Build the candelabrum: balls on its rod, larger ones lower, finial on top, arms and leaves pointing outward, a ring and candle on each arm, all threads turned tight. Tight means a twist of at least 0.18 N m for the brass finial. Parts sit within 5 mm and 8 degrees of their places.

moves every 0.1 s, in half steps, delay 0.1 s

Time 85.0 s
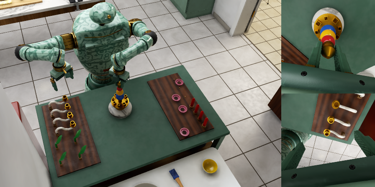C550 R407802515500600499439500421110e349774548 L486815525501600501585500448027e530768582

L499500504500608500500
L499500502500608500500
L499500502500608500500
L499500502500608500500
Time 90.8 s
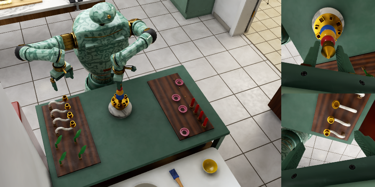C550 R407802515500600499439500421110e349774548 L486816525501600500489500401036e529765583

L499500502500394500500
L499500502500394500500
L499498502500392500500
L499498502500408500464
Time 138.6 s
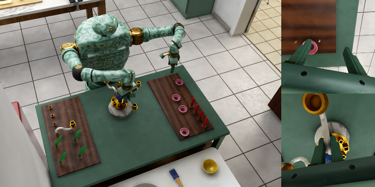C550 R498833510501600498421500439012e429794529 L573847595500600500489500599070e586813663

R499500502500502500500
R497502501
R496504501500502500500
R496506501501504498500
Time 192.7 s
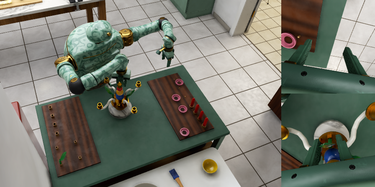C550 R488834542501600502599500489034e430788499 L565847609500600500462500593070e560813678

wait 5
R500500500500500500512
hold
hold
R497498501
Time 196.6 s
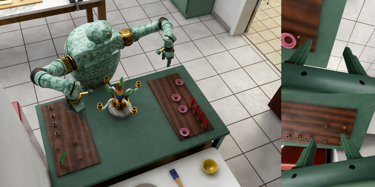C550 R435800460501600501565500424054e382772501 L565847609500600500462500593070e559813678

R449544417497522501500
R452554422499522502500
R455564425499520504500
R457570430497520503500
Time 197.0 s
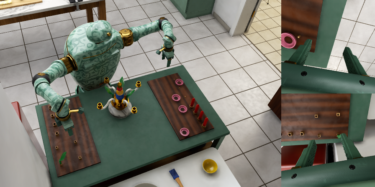C550 R423811440501600501551500414054e384778497 L565847609500600500462500593070e559813678

R460576435497518501500
R466582443497514501500
R473584454497510501500
R482570471497506501500
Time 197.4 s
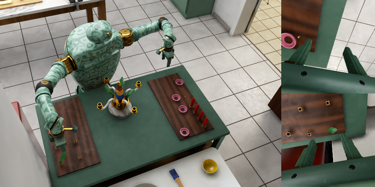C550 R415828427500600500540500408054e387787492 L565847609500600500462500593070e559813678

R492552487
R497528495
hold
hold
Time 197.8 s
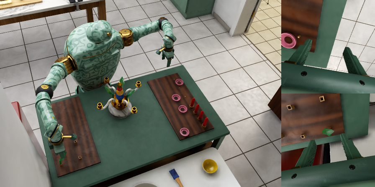C550 R413837424500600500538500408054e386793490 L565847609500600500462500593070e560813678

R499504502
R497522501
R498544499
R498556499
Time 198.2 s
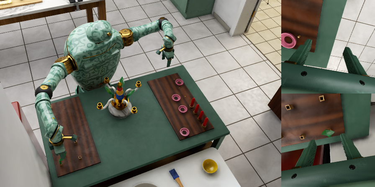C550 R413840424500600499538500408054e385795490 L565847609500600500462500593070e560813678

R497558501e481534494
R499550502e485532495
R498538499
R500520500
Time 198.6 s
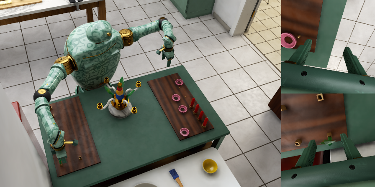C550 R413852424500600499538500408054e382801489 L565847609500600500462500593070e560813678

R499506502
hold
R499498502500500500478
hold
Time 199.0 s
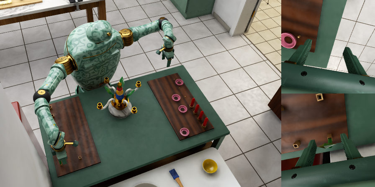C550 R413854424500600499538500408052e381803489 L565847609500600500462500593070e559813678

R500498500
hold
hold
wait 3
R500496500
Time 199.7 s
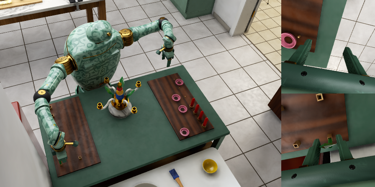C550 R413854424500600500538500407035e381803489 L565847609500600500462500593070e560813678

R500480500
R500464500500500500490
R499460502500500500490
R499466502500500500490
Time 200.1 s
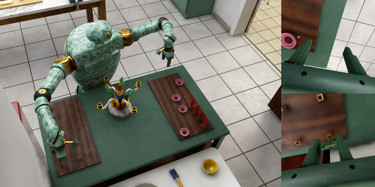C550 R413849424500600500538500407034e382801489 L565847609500600500462500593070e560813678

R500478500
hold
hold
hold
hold
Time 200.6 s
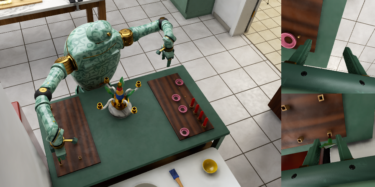C550 R413845424500600500538500407034e384798489 L565847609500600500462500593070e560813678

hold
R501476504500502500500
R506450508500508500500
R522436528498522499500
R543434549500536500500
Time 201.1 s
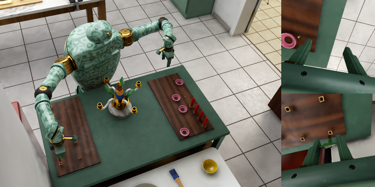C550 R414839425500600500533500406034e384796490 L565847609500600501462500593070e560813678

R555448564500548500500
R565468573501556498500
R569476579501560498500
R569478579501558498500
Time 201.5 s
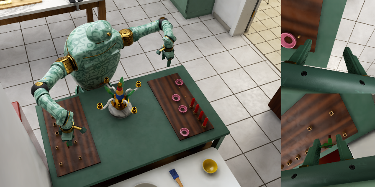C550 R427829439500600499496499400034e381791492 L565847609500600501462500593070e560813678

R571478579501558498500
R570480577501558498500
R570480577500558500500
R571478579500560500500
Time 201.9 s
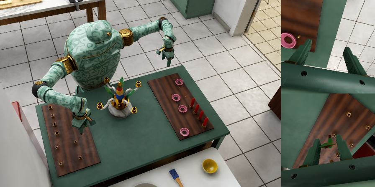C550 R440825454500600499459499409034e382789492 L565847609500600501462500593070e560813678

R571478579501560498500
R569480579501558498500
R569480579501558498500
R570480577500558500500
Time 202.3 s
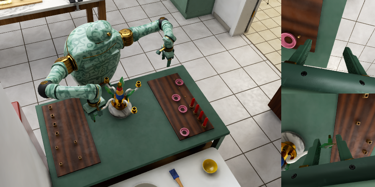C550 R457820473500600498420499440034e390788492 L565847609500600501462500593070e560813678

R569478579500558500500
R569478579501558498500
R567484578501558498500e572504506
R566492578500556500500
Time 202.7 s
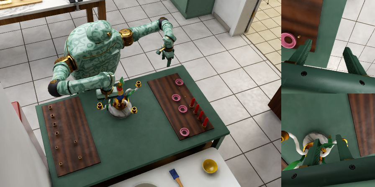C550 R473815490499600499402499480034e404786493 L565847609500600501462500593070e560813678

R556518575500546500500e559512506
R541542570501532498500
R522550549501516498500
R509544526
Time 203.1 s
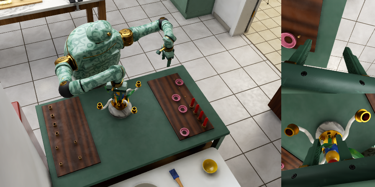C550 R484821505499600499401499510034e417789494 L565847609500600500462500593070e560813678

R501526511
hold
hold
hold
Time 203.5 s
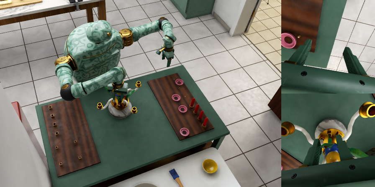C550 R484825507499600499401499511034e419794493 L565847609500600500462500593070e560813678

R500500500
R499504502
R497508503501500498500
R497508501
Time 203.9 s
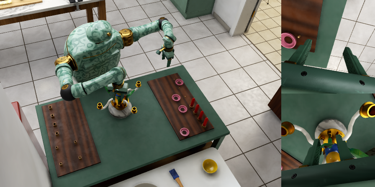C550 R484826507499600499401499511034e419794493 L565847609500600500462500593070e560813678

R497508501
R499510502
R499510502
R498510499
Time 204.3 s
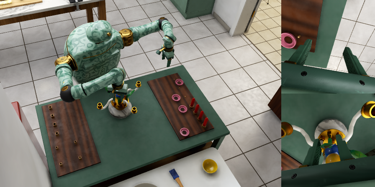C550 R484828508500600499401500511034e418796492 L565847609500600500462500593070e560813678

R498510499
R500510500
R499508502
R499508502
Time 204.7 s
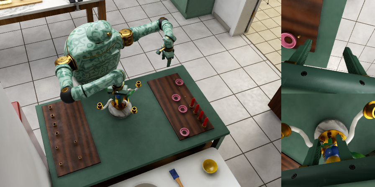C550 R484831508500600499401500511034e418798491 L565847609500600500462500593070e560813678

R498508499
R498510499
R499510502
R499508502
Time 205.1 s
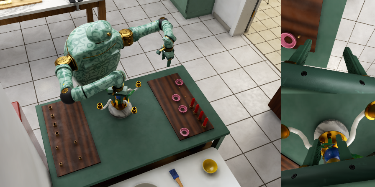C550 R484833507500600499401500511034e418800491 L565847609500600500462500593070e560813678

R499508502
hold
hold
R500498500
hold
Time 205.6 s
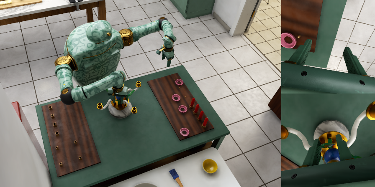C550 R484834508500600499401500511034e418801491 L565847609500600500462500593070e560813678

hold
hold
R497500501500500500512 L512498489499490504504
L524498478496476507500
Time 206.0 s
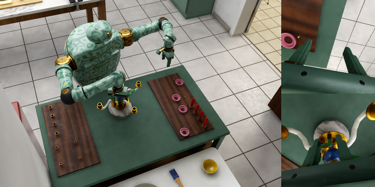C550 R484834508500600499401500511034e418800491 L565847609500600500462500593070e560813678

R500500500 L530500472493460510500
L531498468489446513500
R499498502 L532498466487442515500
R498494499 L534498465485440514500
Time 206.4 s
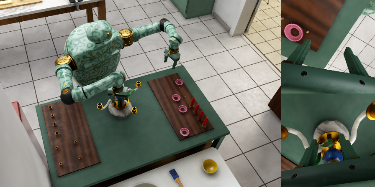C550 R484834508500600499401500511046e418801491 L572847602492599493433500575074e562813674

R498478493 L534498465481440513500
R496458486501502498524 L537496463480440510500
R487434481501506498500 L538496466481440507500
R476416478504512499500 L539498464480440504500
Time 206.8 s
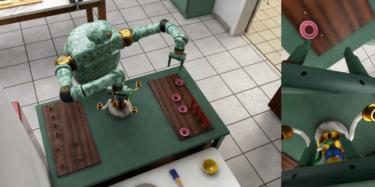C550 R484828505500600500401500512066e417797491 L580846594489597476407499538074e562814673

R454420485507522498500 L536504467478440503500
R432436497509530499500 L534514473477440501500
R415456504511532497500e424484495 L526526479478440497500
R407474508511534497500 L517534487480444496500
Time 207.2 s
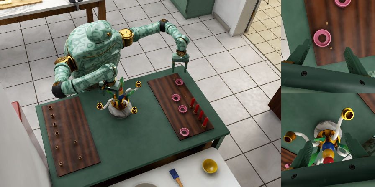C550 R472812503502600505404501529070e408788492 L587849587502591459400499493074e561815675

R402486511511534497500 L510536495485458495500
R402492511512532495500 L503532499489474496500
R402500511510532495500 L500520500494488498500
R400504510510534495500
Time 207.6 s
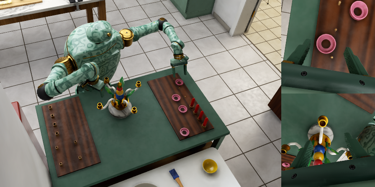C550 R452809505509599512415501552070e389791491 L589857586516587453406499466074e558816680

R403508509510534495500
R403514509510534495500
R403516507510532495500
R404516505508532494500
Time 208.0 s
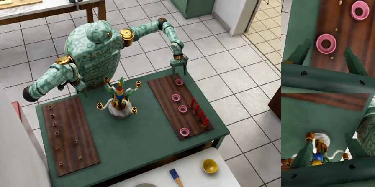C550 R430812506517597516431501572070e366800494 L590857586517587453406499466074e558816681

R405516503507534492500
R405514503507534492500
R401514502506530494500
R407514502506524494500
